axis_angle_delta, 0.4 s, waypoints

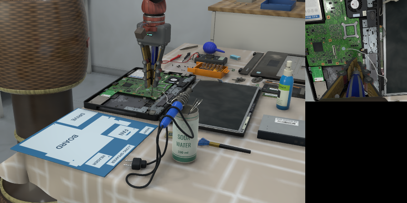R 444 -341 63, -1 0 -100, 89 -45 -1, 10. Base. Camera 416 -1443 457, 2 92 -39, 100 -2 1

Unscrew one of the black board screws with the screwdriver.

position: -0.3 0.1 -0.1; rotation: 0.01 -0.01 1.00 42.5; gripper: 0.1
base: 0.0 0.0 0.0
